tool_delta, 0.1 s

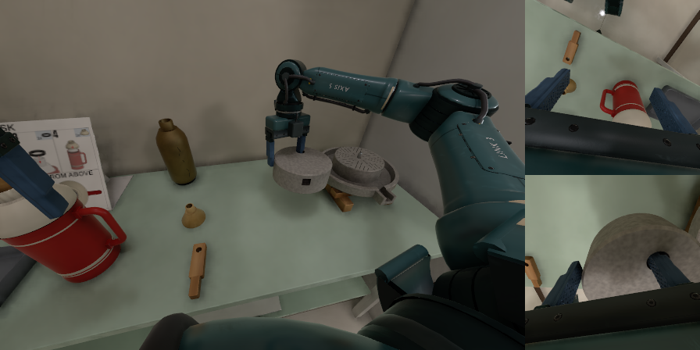R 66 276 430, 0 99 -11, 89 5 45, 86. L -271 134 98, 0 100 0, -91 0 -41, 110. Base. Head -24 38. Camera 1259, 0 62 79, 100 0 0

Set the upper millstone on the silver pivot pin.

R487525475495496479490 L502501500500500500500 B500500500
